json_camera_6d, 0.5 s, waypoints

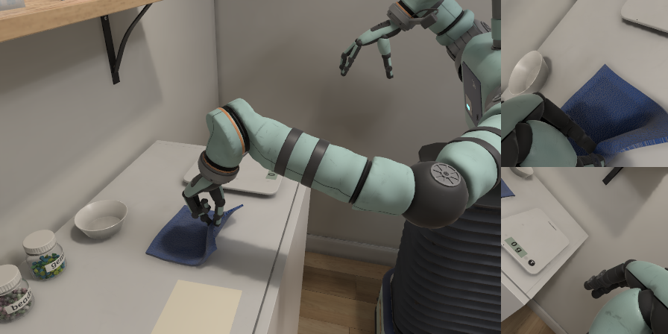R 260 -211 847, 1 86 50, -96 -13 23, 81, tips 13 -10 103, 18 89 104, 3 90 105. L -69 98 681, 23 88 42, 92 -6 -38, 0, tips 14 -31 104, 14 -46 104, 5 -38 53. Camera 1270, 0 -86 -50
{"right": {"position": [0.260, -0.211, 0.847], "rotation": [-0.264, 0.488, -0.832, -0.964, -0.128, 0.231], "gripper": 0.081, "thumb": [0.013, -0.010, 0.103], "index": [0.018, 0.089, 0.104], "middle": [0.003, 0.090, 0.105]}, "left": {"position": [-0.069, 0.098, 0.681], "rotation": [0.307, -0.478, 0.823, 0.924, -0.056, -0.378], "gripper": 0.000, "thumb": [0.014, -0.031, 0.104], "index": [0.014, -0.046, 0.104], "middle": [0.005, -0.038, 0.053]}}

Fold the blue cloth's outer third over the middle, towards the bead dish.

{"right": {"position": [0.260, -0.211, 0.847], "rotation": [-0.264, 0.488, -0.832, -0.964, -0.127, 0.232], "gripper": 0.081, "thumb": [0.013, -0.010, 0.103], "index": [0.018, 0.089, 0.104], "middle": [0.003, 0.090, 0.105]}, "left": {"position": [-0.088, 0.112, 0.697], "rotation": [0.308, -0.473, 0.825, 0.892, -0.159, -0.424], "gripper": 0.000, "thumb": [0.014, -0.043, 0.100], "index": [0.016, -0.036, 0.100], "middle": [0.005, -0.038, 0.053]}}
